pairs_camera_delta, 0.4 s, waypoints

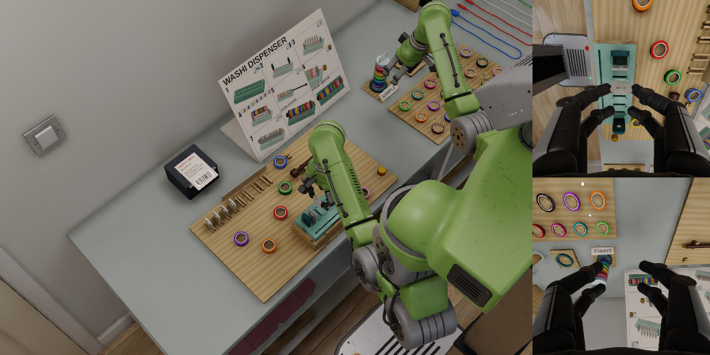R 392 -314 1664, -14 35 93, -73 59 -34, 50, tips 18 -33 147, 18 33 147, -18 33 147, -18 -33 147. L 151 46 1515, 4 53 85, -69 -60 41, 26, tips 18 20 147, 18 -22 147, -18 -17 145, -18 18 146. Base. Camera 1462, -5 -53 -84

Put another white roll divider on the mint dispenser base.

R: position x=-1 y=+0 z=+1 grip=+1 thumb thumb_x=+0 thumb_y=+0 thumb_z=+0 index index_x=+0 index_y=+0 index_z=+0 middle middle_x=+0 middle_y=+1 middle_z=+0 ring ring_x=+0 ring_y=-1 ring_z=+0 | L: position x=+5 y=+16 z=+26 rotation rx=-0.3 ry=+0.4 rz=-0.2 grip=-16 thumb thumb_x=+0 thumb_y=-5 thumb_z=-2 index index_x=+0 index_y=+8 index_z=-3 middle middle_x=+0 middle_y=+3 middle_z=+0 ring ring_x=+0 ring_y=-2 ring_z=+0 | base forward=+0 left=+0 turn_left=+0.0
